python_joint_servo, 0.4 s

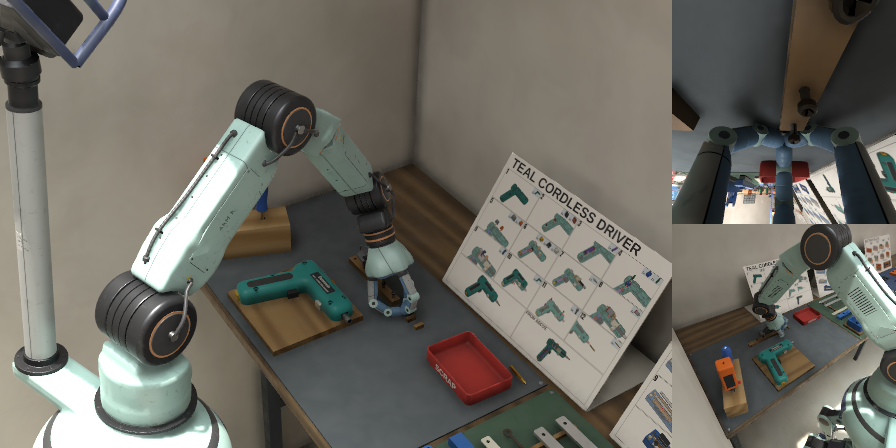R joints 4 38 99 -40 48 72, 463 -154 4, -12 -48 -87, 72 -65 25, 1, tips 0 -8 132, 7 5 133, -7 4 132. Torso joints 256. Base. Camera -714 -932 1263, 63 50 -59, 63 -78 0
arm.servo_j([0.065, 0.659, 1.723, -0.694, 0.841, 1.257])
arm.gripper.move(0.001)
arm.move_thumb(0.000, -0.008, 0.132)
arm.move_index(0.007, 0.005, 0.133)
arm.move_middle(-0.007, 0.004, 0.132)
torso.move(0.256)
base.move(0.000, 0.000, 0.000)

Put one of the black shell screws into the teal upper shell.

arm.servo_j([0.065, 0.640, 1.725, -0.684, 0.856, 1.243])
arm.gripper.move(0.000)
arm.move_thumb(0.000, -0.007, 0.132)
arm.move_index(0.005, 0.003, 0.131)
arm.move_middle(-0.006, 0.003, 0.131)
base.move(0.000, 0.000, 0.001)
